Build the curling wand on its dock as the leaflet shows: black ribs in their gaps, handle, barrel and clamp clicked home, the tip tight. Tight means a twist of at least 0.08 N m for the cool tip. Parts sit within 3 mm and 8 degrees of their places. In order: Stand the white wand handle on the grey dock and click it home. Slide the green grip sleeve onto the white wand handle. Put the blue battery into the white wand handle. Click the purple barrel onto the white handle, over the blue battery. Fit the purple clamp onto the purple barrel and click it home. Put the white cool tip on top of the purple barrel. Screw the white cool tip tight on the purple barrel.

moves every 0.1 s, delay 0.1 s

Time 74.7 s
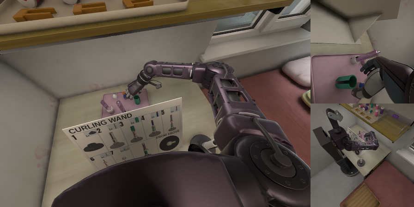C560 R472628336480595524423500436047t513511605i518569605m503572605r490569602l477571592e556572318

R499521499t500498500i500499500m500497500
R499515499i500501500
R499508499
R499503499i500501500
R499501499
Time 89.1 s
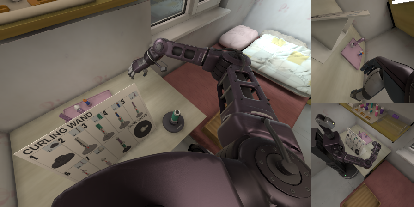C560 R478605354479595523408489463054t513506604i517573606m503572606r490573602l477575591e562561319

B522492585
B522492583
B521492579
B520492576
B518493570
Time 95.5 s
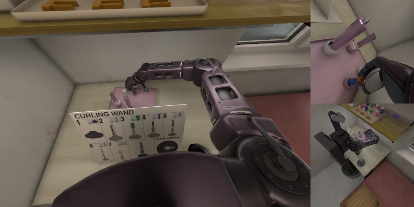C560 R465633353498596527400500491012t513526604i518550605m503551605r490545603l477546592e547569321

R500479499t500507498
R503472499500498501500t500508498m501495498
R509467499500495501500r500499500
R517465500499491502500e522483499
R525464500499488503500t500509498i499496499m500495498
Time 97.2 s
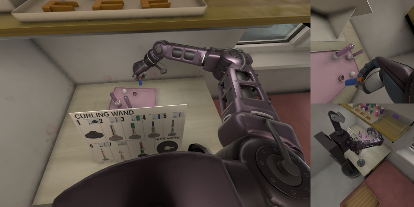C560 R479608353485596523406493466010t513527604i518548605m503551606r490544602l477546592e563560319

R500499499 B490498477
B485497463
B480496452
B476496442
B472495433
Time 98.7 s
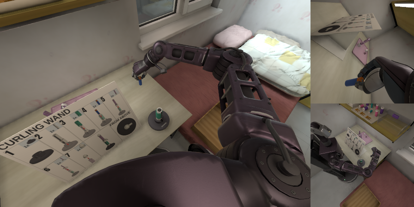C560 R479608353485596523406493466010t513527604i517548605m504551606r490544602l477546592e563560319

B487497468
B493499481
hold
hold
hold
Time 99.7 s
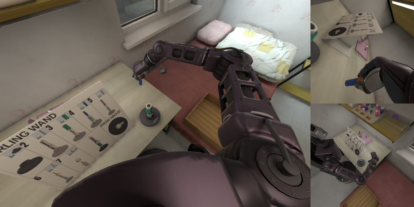C560 R479608353485596523406493466010t513527604i517548605m504551606r490544602l477546592e563560319

R502495490500498500500
R505490481500496499500
R508487473500495499500
R511483464499493498500
R513482457499491498500
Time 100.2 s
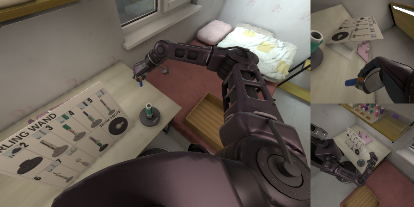C560 R482604345485596522408494461010t513527604i517548605m504551606r490544602l477546592e569558317

R514483453499489498500e522487491
R515485451499488498500
R515488452499488498500t499510497m500492496
R515492454500488499500
R513495461500490499500
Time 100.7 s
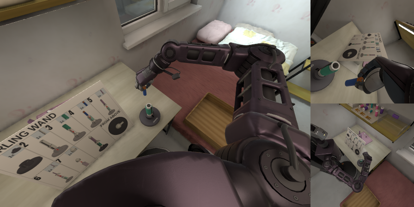C560 R488597325484597519415497447010t513527604i517548605m504551606r490544602l477546592e577553314

R511496468500492499500
R506497480499494499500
R502499489
R500500496
hold
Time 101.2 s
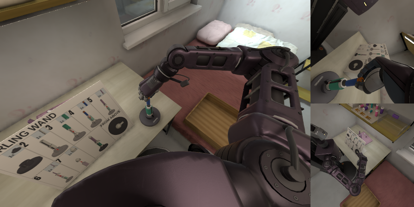C560 R493595312483597517423497437010t513526604i517548605m503550605r490544602l477546592e582553311

hold
R499500498
hold
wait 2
R499500500500500498500
R498502500499500497500
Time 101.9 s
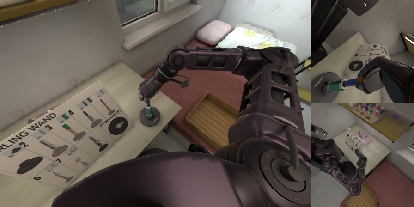C560 R493596311483597517423498437010t513526604i517548605m503550605r490544602l477546592e582553311

R498505500
R498507499
R499508499
R500509499e501501499
R500511499
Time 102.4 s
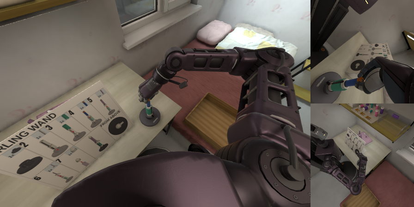C560 R493599311485598516423498437010t513526604i517548605m503550605r490544602l477546592e581554311

R499512499
R499516499
R499518499
R499519499
R499518499
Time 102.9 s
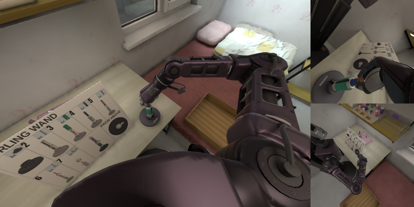C560 R493607311485598516423498437010t513526604i517548605m503550605r490544602l477546592e580558311

R499513499
R499507500
R499503500
hold
hold
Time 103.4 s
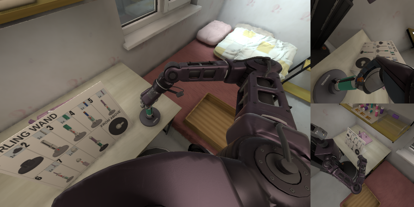C560 R493612311485598516423498437010t513526604i517548605m503550605r490544602l477546592e580561311

R500500499
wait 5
R499501500
hold
hold
Rt499508498i500498499m500494497
Rt500503499i500499500m500498499
Rt500499500i500501500m500501500r500501500l500501500
Rt500497500i500503500m500503500r500504500l500504500
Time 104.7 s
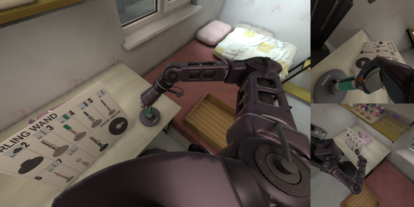C560 R493612311485598516423498437011t513525604i517548605m503550605r490544602l477546592e580561311

Rt500495500i500506500m500505500r500506500l500506500
Rt500484499i500521500m501517499r500523500l500520500
Rt500486500i500525500m501516500l500519501
Rt500490500i500516500l500514500
Ri500504500r500507499l500508499
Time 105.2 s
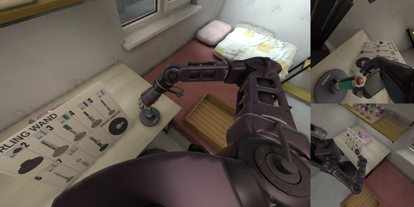C560 R493612312485598516423498437044t513511604i517569605m504566605r489565603l477566593e580561311

hold
R500499499
R500495499i500499500
R499489499
R499482499
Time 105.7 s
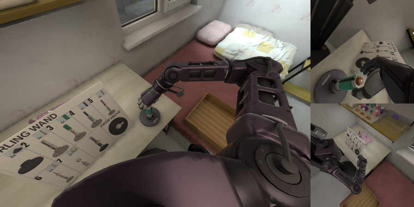C560 R493611311485598516423498437047t512510604i517569605m504569605r489569602l476571591e580560311

R499477500
R499475506500501500500
R498476513500502501500
R498480521500503502500e501489501
R497484528500504504500
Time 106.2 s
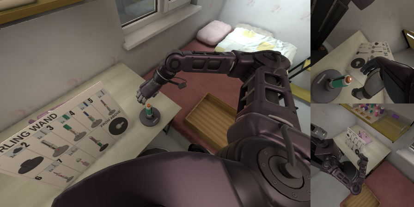C560 R493600315485597516421498438047t512510604i517569605m504569605r489569602l476571591e581556311

R495491537501506504500
R493497543501507504500
R491505548501508504500
R490509550501508504500
R490513549502509503500e482507509
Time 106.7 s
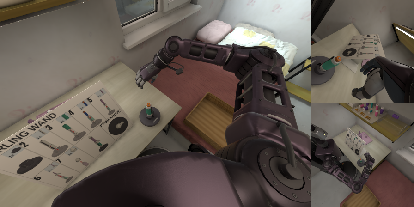C560 R490598338479596519415492448047t512510604i517569605m504569605r489569602l476571591e576556314

R491514547502508503500
R492513540503507503500
R494511530502506502500
R496507518
R497503509501502500500
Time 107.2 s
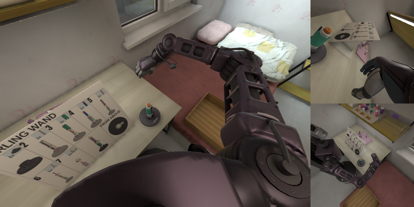C560 R487604356478595523410489457047t512510604i517569605m504569605r489569602l476571591e568560317

R498500503
hold
hold
R499500499
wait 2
B501500502
B502500509
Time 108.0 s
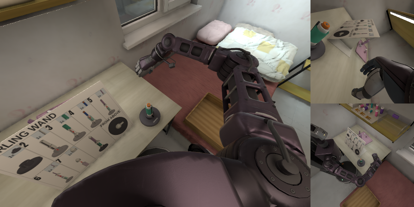C560 R486604357478595524410490458047t512510604i517569605m504569605r489569602l476571591e567561318

B505499518
B507498529
B510498539
B512498548
B514498556
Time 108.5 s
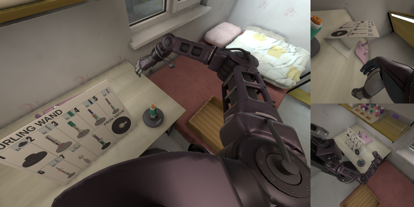C560 R486604357478595524410490458047t512510604i517569605m504569605r489569602l476571591e567561318

B516497563
B518497571
B520497575
B521497580
B521497583
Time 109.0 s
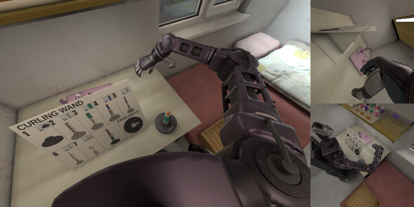C560 R486604357478595524410490458047t512510604i517569605m504569605r489569602l476571591e567561318

B521497586
B522497586
B522497586
B522497585
B521497581
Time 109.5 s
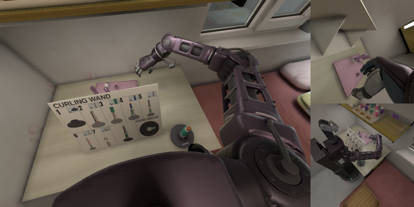C560 R486604357478595524410490458047t512510604i517569605m504569605r489569602l476571591e567561318

B520497576
B518498571
B516498565
B514498558
B513498550
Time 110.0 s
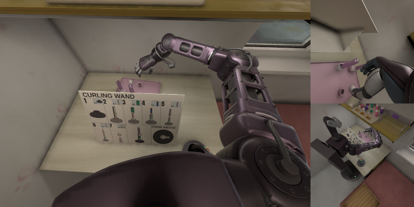C560 R486604357478595524410490458047t512510604i517569605m504569605r489569602l476571591e567560317

B510498540
B508498531
B505499521
B503499511
hold
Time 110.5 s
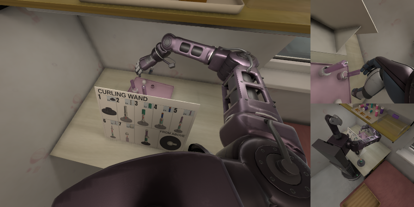C560 R486604357478595524410490458047t512510604i517569605m504569605r489569602l476571591e567560317

hold
hold
hold
hold
R499500495498501498500
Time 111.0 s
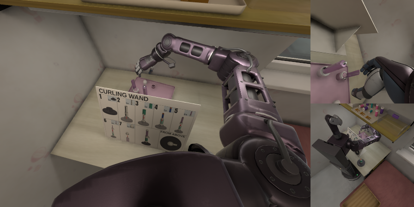C560 R486604357478595524410490458047t512510604i517569605m504569605r489569602l476571591e567561318

R498500490496501495500
R496500482492502491500
R495501475488502488500
R494503471486501487500
R495505473486499489500
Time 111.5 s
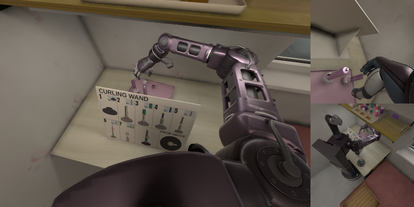C560 R486605349491599512408496461047t512510604i517569605m504569605r489569602l476571591e564557319

R496505480490499492500
R498503489495499496500
hold
hold
hold
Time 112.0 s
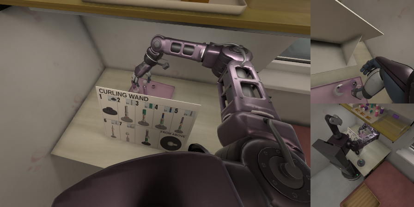C560 R485607342500600500408500460047t512510604i517569605m504569605r489569602l476571591e561557320

R499500499
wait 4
R500502499t500505500i500495500m500495500r500495500l500494500
R500505499
R500512499t500505500i500495500m500495500
R499517499t500503500i500498500m500499500r500498500
R499524499t501508499i500496500m500498500e497508500
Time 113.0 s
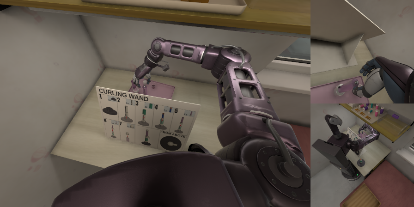C560 R485610342500600500408500460037t513514605i517564605m504564605r489564602l476565591e561559320

R500530500t500502500i500499500m500499500e497511499
R500533499t500499500
R499532499
R499527499
R499521499t500499500
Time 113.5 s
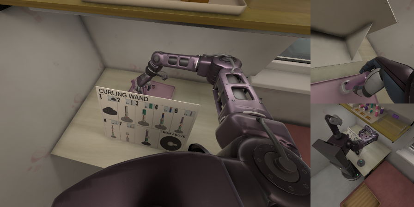C560 R485626342500600500408500460035t513516604i517563605m504563605r489564602l476565591e559567319

R500514499
R500508499
hold
R499501499
hold
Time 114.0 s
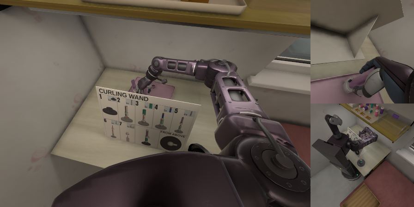C560 R485630343500600500408500460035t513515604i517563605m504563605r489564602l476565591e558569319

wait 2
Rt500505500i500495500m500495500r500495500l500494500
hold
Rm500495500r500495500l501494500
Rt500504500i500495500m500495500r500495500l501494500
Rt500504500i500495500m500495500r500495500
Rt500504500m499495500r500495500l500495500
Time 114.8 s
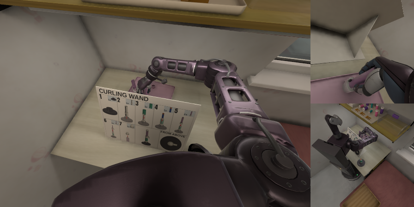C560 R485630343500600500408500460025t513520604i517558605m504557605r489558602l477558592e558569319

Rt500499500i500495500m499495500r500495500l500495500
Ri501500500m500497500r500495500
Rt500508498i500497499m500499499r500495500l500497500
Rt501517496i500495498m501499499
Rt502522494i499491497m500497498
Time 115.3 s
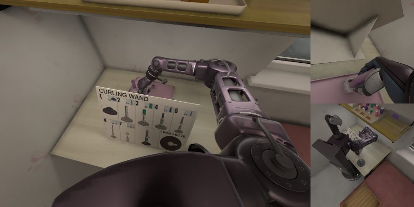C560 R485630343500600500408500460021t513520605i518554605m503552606r489550602l477551592e558569319

Rt502519494
R499497498i500490497m500494498r500499500l500499500
R499493499i500490497
R500485500
R502477501500501500500
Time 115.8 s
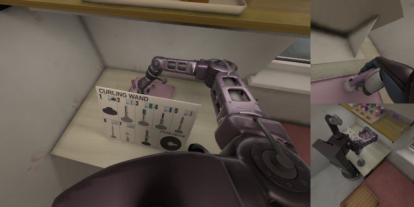C560 R485628342500600500408500460018t513523604i518554605m503553605r489548602l477550592e559568319

R507470505499502501500
R512465511499503502500e512483500
R515467515499503503500e513482499
R515472517500503503500e509486500
R511481513500502502500
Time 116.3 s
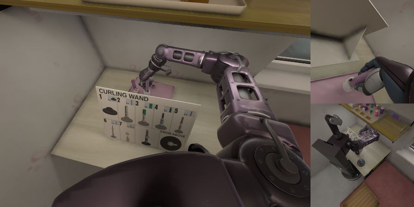C560 R489615346497600499407497463018t513523604i518554605m503553605r489548602l477550592e563562319

R507488508
R502494503500501500500
hold
R500499499
Rt501517495
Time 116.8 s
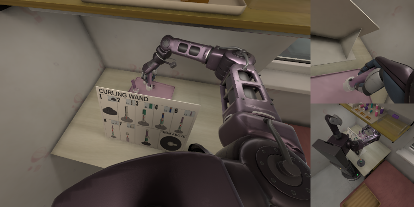C560 R492610351496600499406496465018t513523604i518554605m503553605r489548602l477550592e565560319

hold
hold
hold
R499499499
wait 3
B499500497
R499499498 B497500490
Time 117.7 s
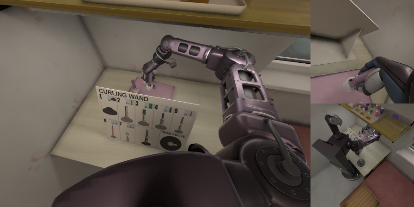C560 R493610351496600499406496465018t513523604i518553605m503553605r489548602l477550592e565560318

B494500479
R500498498 B490500466
B486500455
B483500445
B481500437
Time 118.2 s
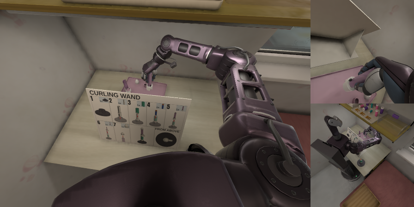C560 R493610350496600499406496465018t513523604i518553605m503553605r489548602l477550592e563559320

B479501429
B477501423
B476501419
B475501416
B475501416
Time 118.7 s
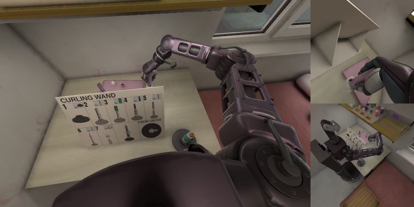C560 R493610350495600499406496465018t513523604i518553605m503553605r489548602l477550592e565560318

B475501417
B477501420
B478501426
B480501431
B482500440
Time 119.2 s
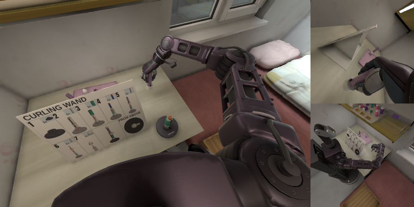C560 R492610351495600499406496465018t513523604i518553605m503553605r489548602l477550592e564560319

B485500448
B488500459
B491500469
Rt500517495m501494497 B494500482
hold
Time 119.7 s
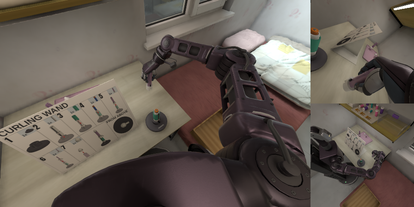C560 R493610351495600499406496465018t513523604i518553605m503553605r489548602l477550592e564560319

hold
hold
hold
hold
R500496494
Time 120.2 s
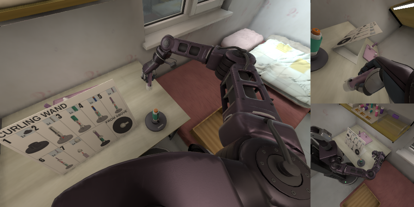C560 R493610351496600499406496465018t512523604i518553605m504553605r489548602l477550592e565560318

R501492488
R503486478500499499500
R505480469500498498500
R507475460501497498500t502518495
R507472454500496498500e525483489
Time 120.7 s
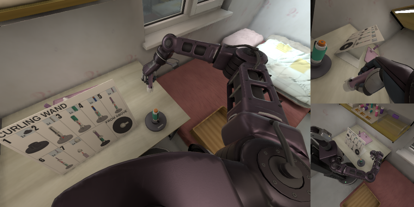C560 R495603339498600500407498463018t512523604i518553605m504553605r489548602l477550592e572556316

R508471450500496498500e523480489
R508473449500495498500
R509478448500493497500
R509483449500492497500
R508489455500492498500
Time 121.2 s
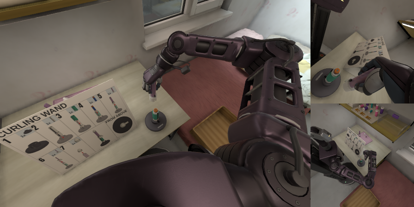C560 R499591315501600501411502454018t512523604i518553605m504553605r489548602l477550592e582548311

R505494463500493498500t503518495i499490497
R503498477499495499500
R501501488
hold
R499501498
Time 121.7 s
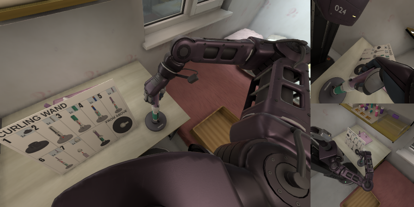C560 R501590305502600501414503448018t513523605i518554605m504553605r489548602l477550592e584547309

hold
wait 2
R499501499501499499500
R499503499e498497501
R499505499
R499506499
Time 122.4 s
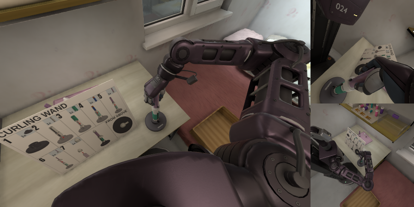C560 R501592305503600501415504448018t513523605i518554605m504553605r489548602l477550592e583548310

R499508499
R499508499501500500500
R499509499
R499509499
R499508499
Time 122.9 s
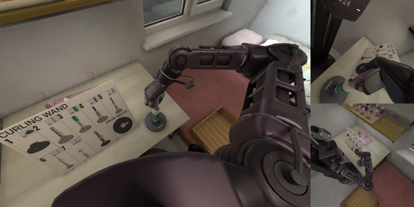C560 R501596305503600502415504448018t513523605i518554605m504553605r489548602l477550592e583550310

R499506500
hold
R500503499
hold
hold
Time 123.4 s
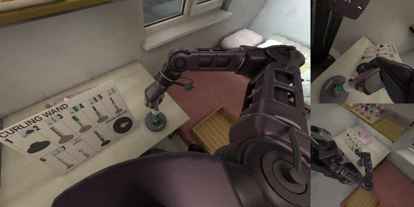C560 R501598305503600502415504448018t513523605i518553605m504553605r489548602l477550592e583551310

hold
R499506500
R500509500499499500500
R500513500
R500513500
R499515499t502519494i500491497m500495499
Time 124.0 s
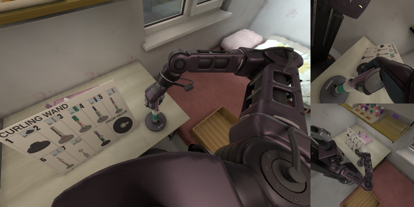C560 R501600305502600502415503447018t513522605i518553605m504553604r489548602l477550592e583553310

R499516500
R499514500
R500514500
hold
hold
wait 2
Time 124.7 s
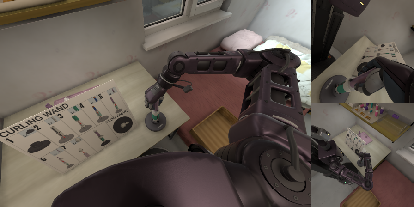C560 R501601305503600503415504447018t513522605i518552605m504552605r489548602l477550592e583553311

R500514501
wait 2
R500514500
hold
R501514500
hold
R501513501
R501510501
R500507500
R500504500
R500502500
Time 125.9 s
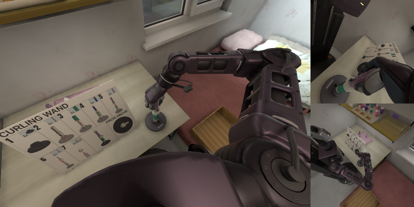C560 R501601305503600503415504447018t513522605i518552605m504552605r489548602l477550592e583553310

R500502500
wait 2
R499501500
hold
R499500499499501500500
R499499499
R499498499
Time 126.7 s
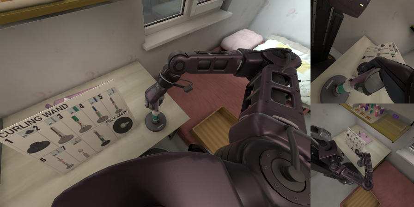C560 R501601305503600502415504448018t513522605i518553605m504553605r489548602l477550592e583553310

R499497499
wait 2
Rt501514496i499493498m500496498
Rt500505499i500498499m500498499
Rt500499500i500501500m500501500r500501500l500501500
Rt500497500i500503500m500503500r500504500l500504500
Rt500495500i500505500m500505500r500506500l500506500
Rt500486499i500515500m500515499r500519500l499516501
Rt500489499i500513500l499515501
